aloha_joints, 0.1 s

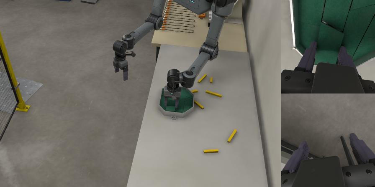R joints 13 -4 -17 79 -1 -92 18, 491 -101 59, 0 0 -100, 0 -100 0, 94. L joints 2 -4 24 92 -67 -96 -93, 393 294 44, -1 0 -100, -70 71 1, 51. Torso joints 603. Base. Camera 1311 1282 1301, -43 -61 -66, -82 57 1
[0.026, -0.077, 0.419, 1.610, -1.166, -1.667, -1.617, 0.54, 0.230, -0.074, -0.301, 1.371, -0.012, -1.612, 0.321, 1.00, 0.603, 0.000, 0.000, 0.000]

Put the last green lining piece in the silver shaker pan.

[0.021, -0.033, 0.378, 1.577, -1.151, -1.617, -1.589, 0.43, 0.231, -0.073, -0.301, 1.370, -0.012, -1.612, 0.321, 1.00, 0.603, 0.000, 0.000, 0.000]
